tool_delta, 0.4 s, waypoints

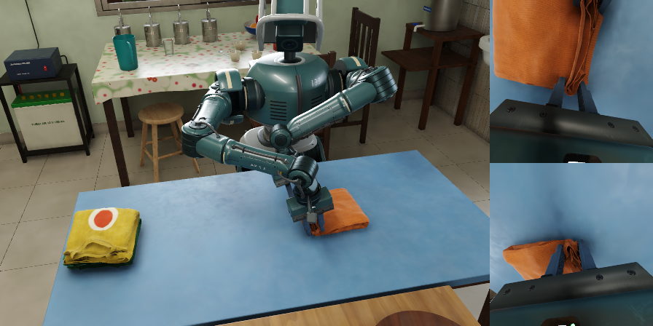R 163 761 899, 20 97 13, -96 22 -19, 27. L 136 759 1029, 27 94 -18, -95 24 -19, 24. Base. Camera 1578, -2 52 86, 100 4 0

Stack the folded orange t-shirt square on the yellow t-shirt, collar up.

R499494505513500498488 L500496502512500503489 B500500500
